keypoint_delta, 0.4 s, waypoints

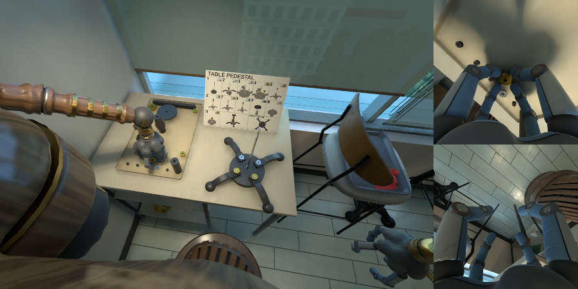R 558 768 31, 0 100 0, -95 0 31, 80, tips 0 -50 179, 50 0 179, 0 50 179, -50 0 179. L -322 816 445, -13 98 -12, 3 12 99, 37, tips 0 28 179, 28 0 179, 0 -29 179, -28 0 179. Base. Camera 1702, 0 84 55, 100 0 0

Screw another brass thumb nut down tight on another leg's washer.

R500500500496500501504500499t500500500i500500500m500500500r500500500 L500502500500497485501501514t500492500i492500500m500508500r508500500 B500500500
